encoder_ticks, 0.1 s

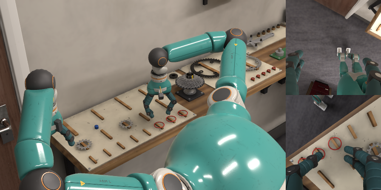R joints 101 104 -63 131 106 -86 17, 381 -314 909, 1 0 -100, 80 60 1, 46, tips 0 -32 145, 12 31 147, -12 31 147. L joints 159 88 -95 110 -53 105 -33, 399 253 1105, 0 0 -100, 0 -100 0, 126, tips 0 75 145, 12 -74 147, -12 -74 147. Torso joints 373. Base. Camera -330 964 1913, 44 -72 -53, -87 -50 -5
3193,3232,1331,3542,3254,1066,2236,46,0,-32,145,12,31,147,-12,31,147,3852,3050,972,3303,1440,3241,1671,126,0,75,145,12,-74,147,-12,-74,147,373,0,0,2048

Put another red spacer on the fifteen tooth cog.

3172,3215,1321,3561,3222,1097,2318,47,0,-33,145,12,32,147,-12,31,147,3852,3050,973,3303,1440,3241,1671,126,0,75,145,12,-74,147,-12,-74,147,373,0,0,2048
